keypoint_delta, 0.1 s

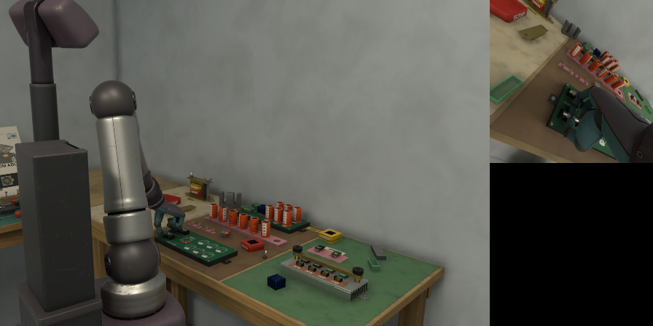R -226 554 1376, -1 100 0, 73 1 68, 0, tips 18 36 106, 21 54 108, 7 45 62, -10 43 56, -22 42 51. Base. Camera 574, 1 22 98, 100 -2 0

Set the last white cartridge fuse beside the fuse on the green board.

R499508500500501499500501499t501508497i500491495m500500500r500500500l501499500
